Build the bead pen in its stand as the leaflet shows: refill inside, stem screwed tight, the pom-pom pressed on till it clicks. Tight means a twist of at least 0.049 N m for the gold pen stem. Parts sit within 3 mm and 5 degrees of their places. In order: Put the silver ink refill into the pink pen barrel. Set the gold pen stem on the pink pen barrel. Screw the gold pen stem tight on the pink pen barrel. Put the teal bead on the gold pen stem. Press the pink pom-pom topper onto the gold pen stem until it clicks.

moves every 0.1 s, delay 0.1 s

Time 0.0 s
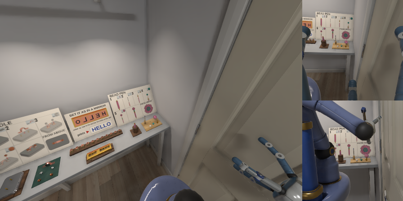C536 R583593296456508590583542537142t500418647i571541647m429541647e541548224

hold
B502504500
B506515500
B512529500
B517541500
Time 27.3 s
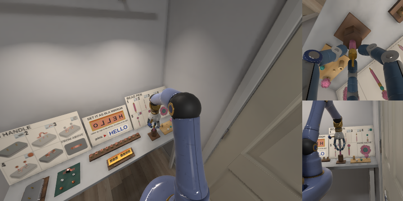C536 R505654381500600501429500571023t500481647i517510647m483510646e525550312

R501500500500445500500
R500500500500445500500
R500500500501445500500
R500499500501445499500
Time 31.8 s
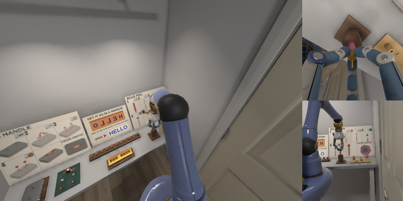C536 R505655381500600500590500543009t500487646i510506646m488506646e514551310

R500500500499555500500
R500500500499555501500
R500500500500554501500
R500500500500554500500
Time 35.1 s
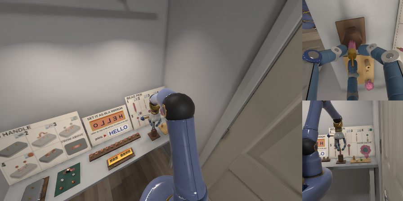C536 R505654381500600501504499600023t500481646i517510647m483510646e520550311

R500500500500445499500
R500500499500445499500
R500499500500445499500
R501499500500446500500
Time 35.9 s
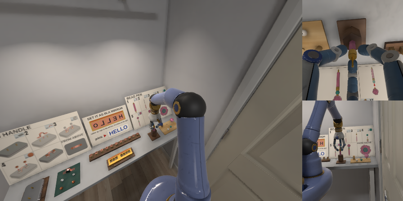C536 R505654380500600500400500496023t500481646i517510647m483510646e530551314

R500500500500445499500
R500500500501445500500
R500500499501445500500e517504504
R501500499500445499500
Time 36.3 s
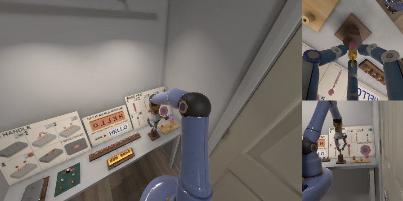C536 R505655381500600500442500419023t500481646i517510647m483510646e537553316

R501500500500445499500
R500500500500448500500
R500499500500468500500
R500500500500488500500
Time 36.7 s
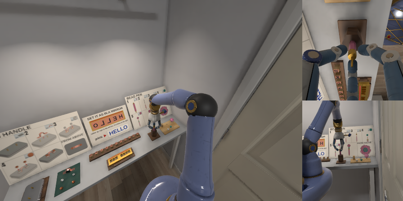C536 R505654380500600500507500400023t500481646i517510647m483510646e541554317

hold
hold
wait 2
Rt500505500i495497500m504498500
R500499500500501500500
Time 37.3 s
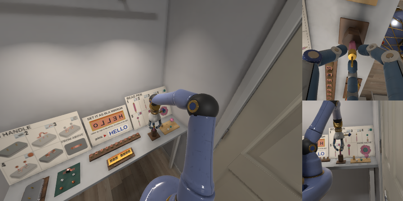C536 R505655380500600500518500402022t500481646i516510647m483510646e542555318

Rt500505500i495497500
R500500499500502500500t500505500i496497499m504498500
R500500499500503500500m504498500
R500500500500507500500t500501500m500499500
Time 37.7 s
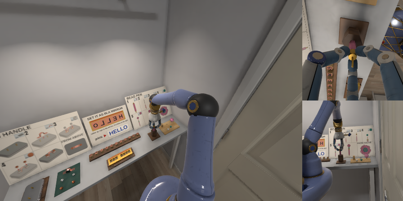C536 R505654380500600500516500401013t500486647i512507647m487508646e542555317

R500500500500525500500t500505497i493496497m505497497
R500500500500544500500t500509495i488494494m510494494
R500500500500553501500t500511494i486493492m513492492
R500500500500554501500
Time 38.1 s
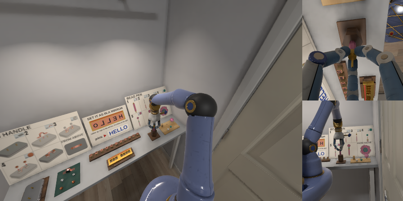C536 R505655380501600500480500402010t500487647i511506647m488507646e539553316

R500500500499554501500
R500499500499554500500
R500499501500555500500
R500500501500555500500
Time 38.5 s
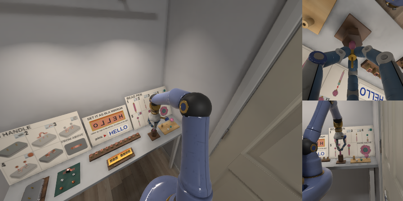C536 R505655380500600499416500446009t500488646i510506646m488507646e534552315

R500500500500554501500
R500500501500554501500
R500500501500555501500
R500500501499555500500
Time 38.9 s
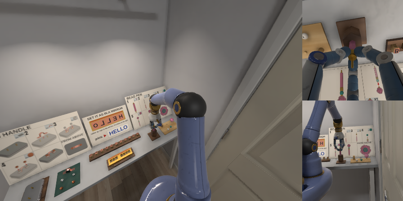C536 R505655381500600500406500534009t500488646i510506646m488507646e528551313

R500500500499555500500m511491493
R500500500500554501500
R501500500500554501500
R501500500499554501500
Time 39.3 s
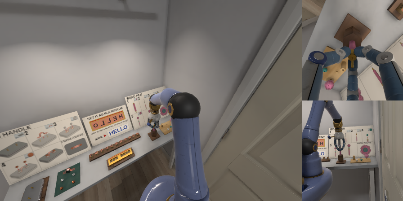C536 R505655381500600500451500587009t500488646i510506646m488507646e524551312

R500500501499555500500
R500500500500555500500
R500500500500555500500
R500500500500554501500
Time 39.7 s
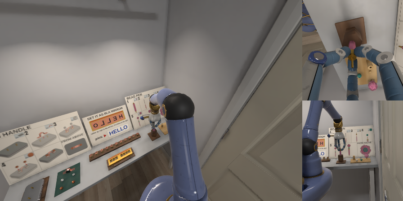C536 R505655381500600500530500595009t500487646i510505646m488507646e519551311

R500500500500555501500
R501500500499554501500
R500500500499554500500
R500500500499555500500
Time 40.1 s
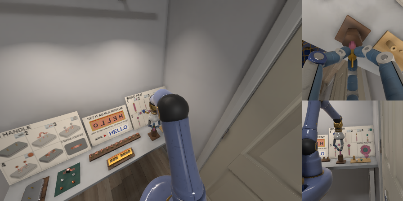C536 R505655381499600500589500545009t500487646i510505646m488507646e515551311

R500500499500554500500
R500500499500555500500
R500500500500554500500i487495493
R500501500499554501500
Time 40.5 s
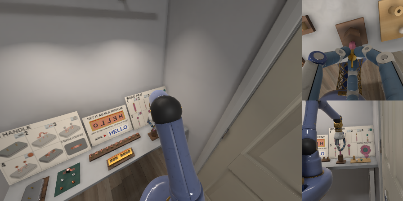C536 R505655381500600500594500466009t500487646i510505646m488507646e510552309

R500501500499555501500
R499500500500552500500
R499500500500531500500
R499500500500512500500
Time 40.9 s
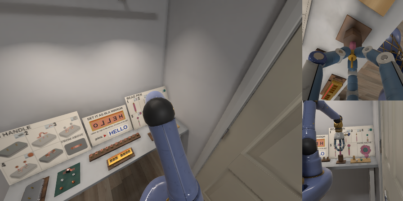C536 R505655381500600500536500407009t500488646i510506646m488507646e504553309

hold
Rt500509496i490494495m510492494
Rt500505498i494497497m506495497
R500500500500499500500t500502499i498499499m502498499
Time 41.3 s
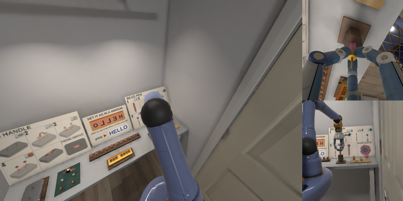C536 R505655381500600500532500405009t500487646i510506646m488507646e503553309

R500500500500498500500t500500499i500501500m500501500
Rt500499500i501501500m499501500
R500500500500495500500t500498500m499501500
R500500500500479500500t500498500i502501500m498501500
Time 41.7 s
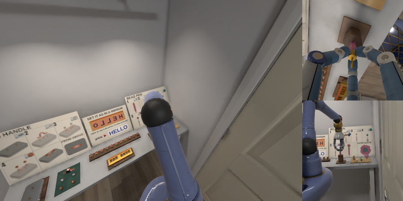C536 R505655381500600500533500406013t500486646i511507647m487508646e504553309

R500500500500461500500t500496500i503502500m497502500
R500500500501452499500m498501500
R500499500501451499500i503502500
R500499500501451500500t500499500i503501500
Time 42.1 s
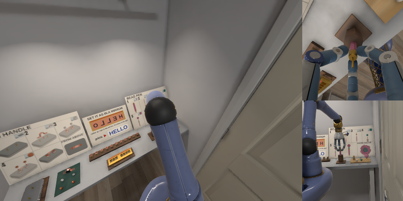C536 R505655381500600500579500439020t500482646i514509647m484509646e508552309

R501499500500451500500t500499500
R501500500500451500500m499500500
R500500500500450500500
R500499500501451500500
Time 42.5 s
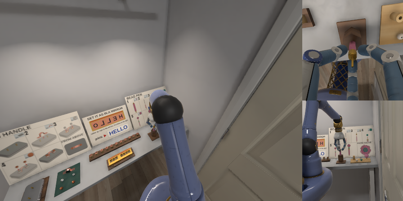C536 R505655381500600500600500498022t500481646i516510647m484509646e512551310

R500499500501451500500
R500500500500451499500
R500500500500451499500
R500500500500450500500
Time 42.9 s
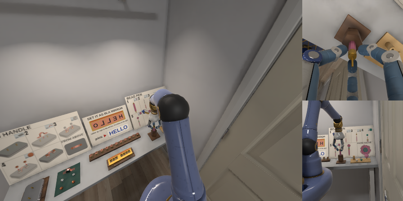C536 R505655381500600500576500565023t500481646i517510647m483509646e516551311

R500499500500454500500
R500500500500471500500
R500500500500490500500
hold
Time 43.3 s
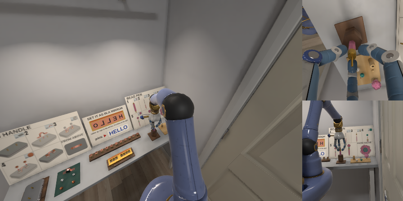C536 R505655381500600500523500597023t500481646i517510647m483509646e520551312

hold
Rt500505500i496497500m504498500
R500500499500501500500
Rt500505500i495497500m504498500
R500500499500502500500t500505500i495497500m504498500
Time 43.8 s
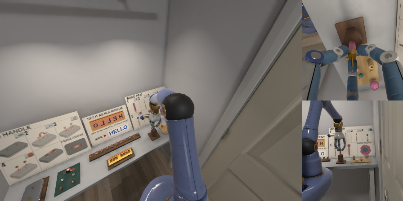C536 R505655381500600500523500597016t500484647i514508647m485508647e520551311

R500500500500503500500m504498500
R500500500500506500500t500505497i492495495m508496496
R500501500500516500500t500511493i484491489m515491490
R500501500500526500500t500515491i480489486m520488486
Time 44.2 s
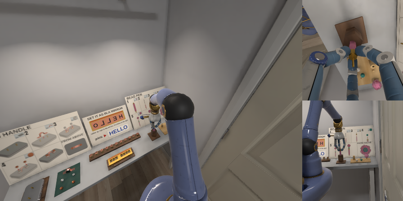C536 R505655381500600500528500596011t500487647i512506647m488507647e519550311

R500500500500531500500t500516491i480490486
R501500500500531501500
R501500500500526501500m519488487
R500500500500520500500
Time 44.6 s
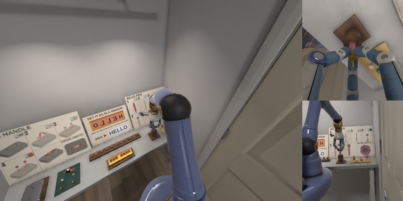C536 R505655381500600500565500576009t500488646i511505646m489507646e517551311

R500500500500516500500
R500500500500516500500
R500500500500516500500
R500500500500516500500
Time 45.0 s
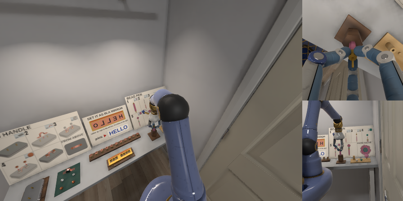C536 R505655381500600500585500553009t500488646i511504646m489507646e515551310

R501500500500516500500i479493487m518487487
R500500500500516500500
R500500500500517500500
R500500500500517500500i478494487
